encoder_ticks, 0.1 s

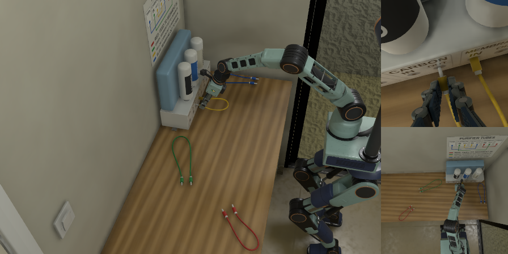R joints -18 42 -35 89 45 36 -37, 694 -59 58, 42 -1 -91, -1 -100 0, 14. Torso joints 273. Base. Camera 265 1442 1472, 23 -67 -71, -96 -26 -6
1844,2531,1647,3061,2558,2452,1630,14,273,0,0,2048

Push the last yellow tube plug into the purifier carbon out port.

1851,2550,1648,3029,2557,2465,1642,0,273,0,0,2048
